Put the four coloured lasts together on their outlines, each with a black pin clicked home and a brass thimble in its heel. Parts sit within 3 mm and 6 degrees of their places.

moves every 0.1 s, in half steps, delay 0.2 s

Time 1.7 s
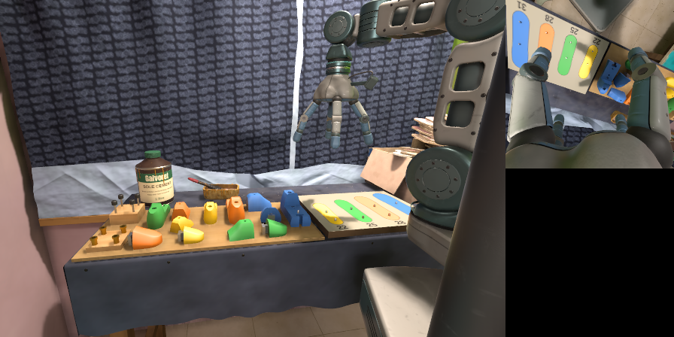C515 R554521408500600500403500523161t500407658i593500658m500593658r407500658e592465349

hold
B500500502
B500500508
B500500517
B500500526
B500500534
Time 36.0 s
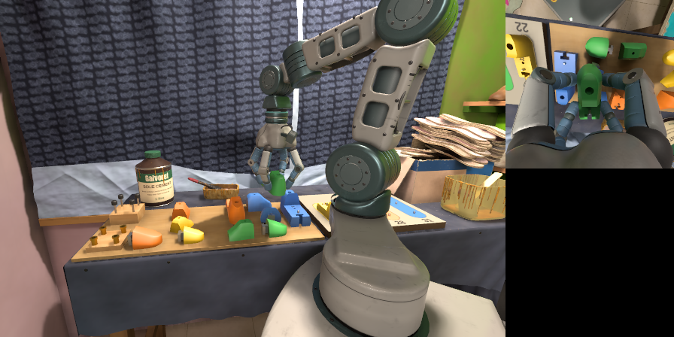C515 R524551404500600500413500550060t500461656i538500657m500540657r459500656e567467351

R607498505500506498500i481499493r519499494
R607500507500506500500i481498493m501481493r519498494e526500463
R607500507500506498500i481498493m501481493r519498494
R609500505500506498500i481498493m501481493r519498494
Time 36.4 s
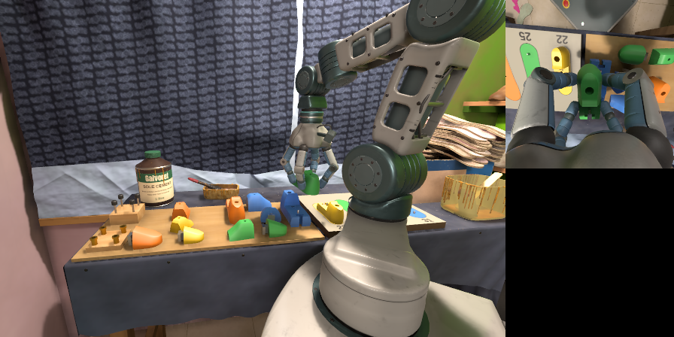C515 R547551405499600500415500553060t500461656i538500657m500540657r459500656e574468342

R603500505500506498500i482498493m501481494r519498494
R599504506500506500500i482498493m501481494r519498494
R585518505500506498500t500511497i482498493m501481494r519498494
R569532505502506498500i482498493m501481493r519498494
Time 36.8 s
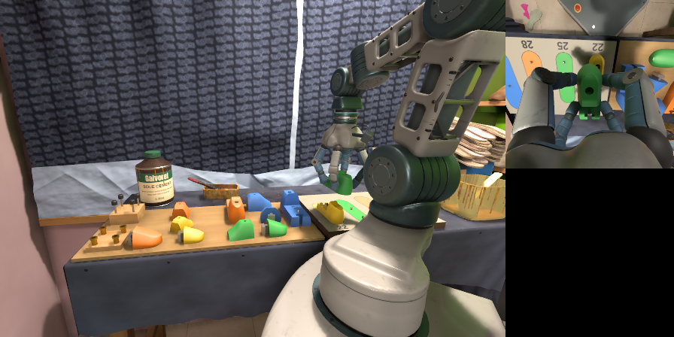C515 R568552406499600499418500557060t500461656i538500657m500540657r459500656e575467338

R549546505i482498494m501481494r519498494
R532556503i482498494m501481494r519498494
R516554502i482498494m501481494r519498494
R504544500i482498494m501481494r519498494
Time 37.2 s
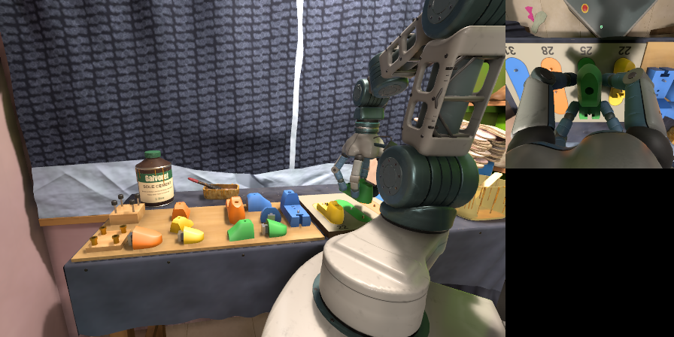C515 R577561407500600500419500558060t500461656i538500656m500540657r459500656e575466341

R500530498i482498494m501481494r519498494
R498518500i482498493m501481493r519497494
Ri482497493m501481493r519497494
Ri482497494m501481494r519497494
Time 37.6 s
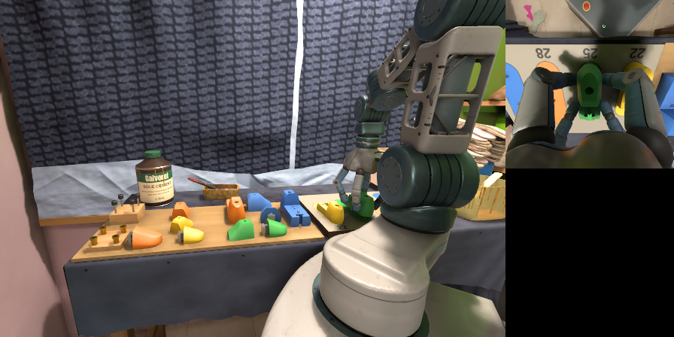C515 R578568407500600500419500558060t500461656i538500656m500540657r459500656e576466345

R500498500i482497494m501481494r519497494
R500500500i482497494m501481494r519497494
Ri482497494m501481494r519497494
Ri482497493m501481493r519497494
R500500500500502502500i482497493m501481493r519497494
R498502498i482497493m501481493r519497494
R500506498i482497494m501481494r519497494e508498503
